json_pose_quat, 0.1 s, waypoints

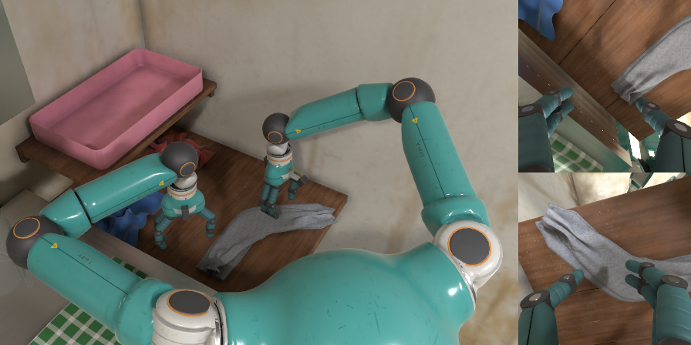R 503 -79 885, -7 -6 -100, -53 85 -2, 59, tips 0 -39 145, 12 37 146, -12 37 146. L 423 181 933, 1 3 -100, -7 -100 -3, 90, tips 0 54 146, 12 -53 147, -12 -53 147. Base. Camera -352 259 1848, 70 -22 -68, -29 -96 2
{"right": {"position": [0.503, -0.079, 0.885], "rotation": [0.042, 0.275, -0.960, 0.021], "gripper": 0.059, "thumb": [0.000, -0.039, 0.145], "index": [0.012, 0.037, 0.146], "middle": [-0.012, 0.037, 0.146]}, "left": {"position": [0.423, 0.181, 0.933], "rotation": [0.013, -0.999, 0.033, -0.005], "gripper": 0.090, "thumb": [0.000, 0.054, 0.146], "index": [0.012, -0.053, 0.147], "middle": [-0.012, -0.053, 0.147]}, "base": [0.000, 0.000, 0.000]}

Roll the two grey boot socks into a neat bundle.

{"right": {"position": [0.516, -0.034, 0.879], "rotation": [0.009, 0.087, -0.996, -0.001], "index": [0.012, 0.038, 0.147], "middle": [-0.012, 0.038, 0.147]}, "left": {"position": [0.433, 0.208, 0.954], "rotation": [0.002, -0.988, -0.157, -0.001]}}
